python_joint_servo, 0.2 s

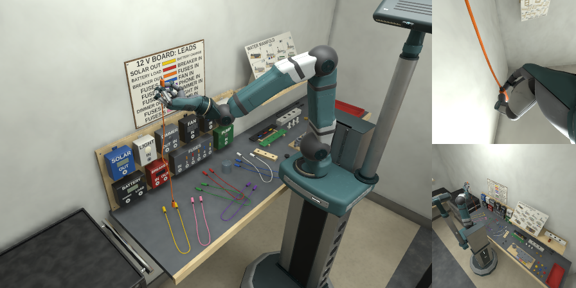R joints 31 1 124 -64 -115, 521 -316 1544, 21 -76 61, 96 27 1, 3, tips 18 34 106, 19 58 107, 6 45 62. Torso joints 777. Base. Camera 975 512 1951, -52 -63 -57, -77 64 0
arm.servo_j([0.534, 0.013, 2.160, -1.119, -2.002])
arm.gripper.move(0.003)
arm.move_thumb(0.018, 0.034, 0.106)
arm.move_index(0.019, 0.058, 0.107)
arm.move_middle(0.006, 0.045, 0.062)
torso.move(0.777)
base.move(0.000, 0.000, 0.000)

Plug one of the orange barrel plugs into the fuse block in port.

arm.servo_j([0.527, 0.062, 2.138, -1.122, -1.990])
arm.gripper.move(0.000)
arm.move_thumb(0.018, 0.040, 0.104)
arm.move_index(0.020, 0.051, 0.103)
